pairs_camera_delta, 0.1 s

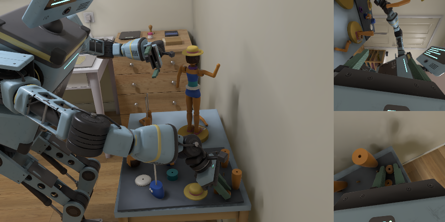R 193 263 975, 63 73 25, -23 48 -84, 23. L -77 -219 1416, -15 54 -83, -27 -83 -50, 110. Base. Camera 741, -5 -87 -49

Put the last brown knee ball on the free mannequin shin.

R: position x=+0 y=-6 z=-3 rotation rx=+0.0 ry=+0.0 rz=+0.0 grip=-2 | L: position x=+0 y=+0 z=+0
